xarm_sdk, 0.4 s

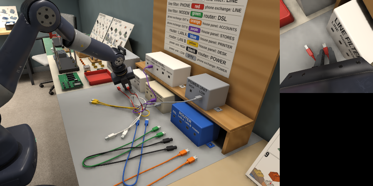R 647 219 19, 38 28 -88, 91 -27 30, 16. Base. Camera 299 -643 486, 39 79 -48, 90 -44 1
arm.set_servo_cartesian([646.7, 219.1, 19.3, 161.1, -20.9, 80.5])
arm.set_gripper_position(126)
base.move(0.0, 0.0, 0.0)

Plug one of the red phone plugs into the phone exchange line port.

arm.set_servo_cartesian([647.3, 218.7, 19.3, 160.7, -20.9, 80.7])
arm.set_gripper_position(0)
